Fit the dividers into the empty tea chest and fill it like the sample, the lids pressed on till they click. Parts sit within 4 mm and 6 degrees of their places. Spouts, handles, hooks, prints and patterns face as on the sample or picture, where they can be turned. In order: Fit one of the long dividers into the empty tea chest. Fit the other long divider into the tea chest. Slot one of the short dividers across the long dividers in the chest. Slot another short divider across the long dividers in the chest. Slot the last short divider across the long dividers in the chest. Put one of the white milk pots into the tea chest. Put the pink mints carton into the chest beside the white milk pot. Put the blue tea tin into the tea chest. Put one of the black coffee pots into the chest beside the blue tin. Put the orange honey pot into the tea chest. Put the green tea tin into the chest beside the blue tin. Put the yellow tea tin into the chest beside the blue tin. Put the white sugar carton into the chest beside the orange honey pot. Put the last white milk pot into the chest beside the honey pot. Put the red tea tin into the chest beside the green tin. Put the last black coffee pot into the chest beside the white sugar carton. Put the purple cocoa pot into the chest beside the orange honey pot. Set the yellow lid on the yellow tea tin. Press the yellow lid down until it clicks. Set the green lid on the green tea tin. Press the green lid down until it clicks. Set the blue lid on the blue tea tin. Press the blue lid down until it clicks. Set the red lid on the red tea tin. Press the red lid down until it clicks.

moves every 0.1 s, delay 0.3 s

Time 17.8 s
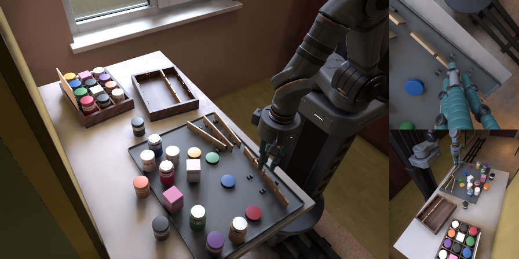C546 R553681386500600500591500542025e582557400

R500518499e491511494
R501516500e492510495
R500511500500500500500
R499505500
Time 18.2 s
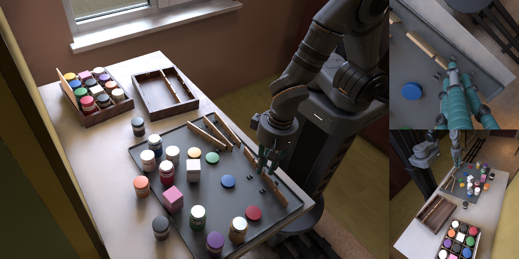C546 R553685385500600500591499542025e580560398

hold
R500500500
R500500500500500500475
hold
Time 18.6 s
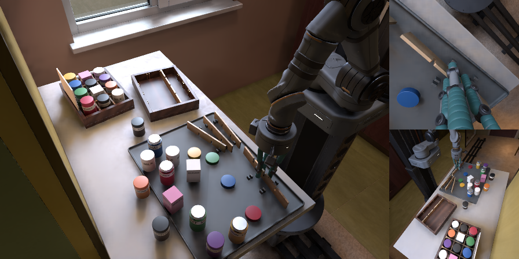C546 R553690385501600500591499542025e576563397

hold
hold
hold
hold
hold
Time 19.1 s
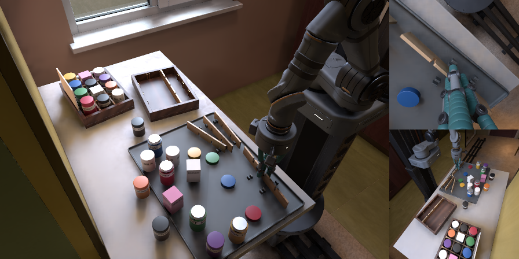C546 R553690385501600500591499542012e576563397

hold
R500491500
R500481501
R497474505
